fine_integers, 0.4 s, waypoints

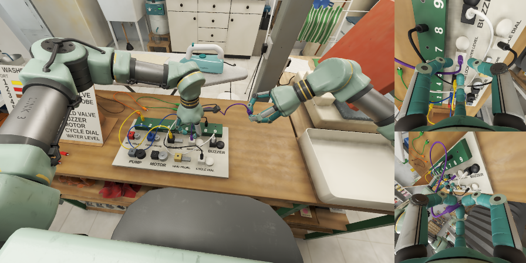R 502 -126 1014, 0 71 -71, -86 -36 -35, 11, tips 0 -15 132, 11 5 132, -11 6 132. L 495 78 913, 0 0 -100, -77 -64 0, 33, tips 0 25 146, 21 -13 147, -22 -12 147. Base. Camera 103 8 1408, 62 7 -78, 12 -99 0
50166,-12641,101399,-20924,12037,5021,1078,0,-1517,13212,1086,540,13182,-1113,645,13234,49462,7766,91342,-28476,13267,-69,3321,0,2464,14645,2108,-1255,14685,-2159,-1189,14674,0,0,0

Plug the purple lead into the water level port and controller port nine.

50109,-12639,101424,-20927,12033,5016,0,0,-986,12887,980,439,13155,-516,-59,12640,49610,2870,100716,-32704,9560,-1362,3406,0,2492,14644,2151,-1301,14684,-2214,-1206,14672,-3,0,-5
